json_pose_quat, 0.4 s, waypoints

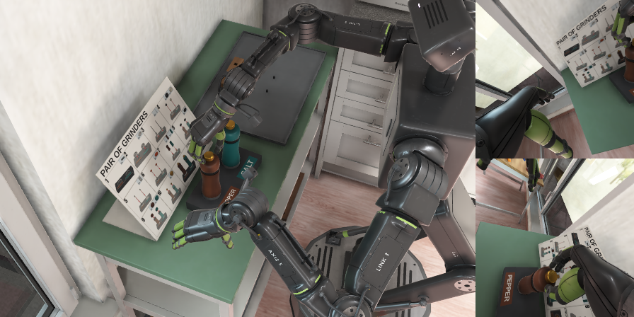R 541 98 995, 1 -2 -100, 70 72 -1, 33, tips 15 23 124, 24 71 126, 7 70 126, -10 41 65, -22 39 59. L 475 369 1024, 0 0 -100, -100 0 0, 96, tips 15 12 123, 21 -106 124, 4 -106 125, -13 -107 122, -28 -104 102. Base. Camera 260 935 2085, 15 -60 -78, -97 -23 0
{"right": {"position": [0.541, 0.098, 0.995], "rotation": [0.010, 0.375, 0.927, -0.009], "gripper": 0.033, "thumb": [0.015, 0.023, 0.124], "index": [0.024, 0.071, 0.126], "middle": [0.007, 0.070, 0.126], "ring": [-0.010, 0.041, 0.065], "little": [-0.022, 0.039, 0.059]}, "left": {"position": [0.475, 0.369, 1.024], "rotation": [0.002, 0.707, -0.707, 0.000], "gripper": 0.096, "thumb": [0.015, 0.012, 0.123], "index": [0.021, -0.106, 0.124], "middle": [0.004, -0.106, 0.125], "ring": [-0.013, -0.107, 0.122], "little": [-0.028, -0.104, 0.102]}, "base": [0.000, 0.000, 0.000]}

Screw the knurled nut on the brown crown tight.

{"right": {"position": [0.542, 0.099, 0.994], "rotation": [0.005, 0.056, 0.998, -0.006], "ring": [-0.010, 0.040, 0.066], "little": [-0.021, 0.039, 0.060]}, "left": {"position": [0.475, 0.369, 1.025]}}
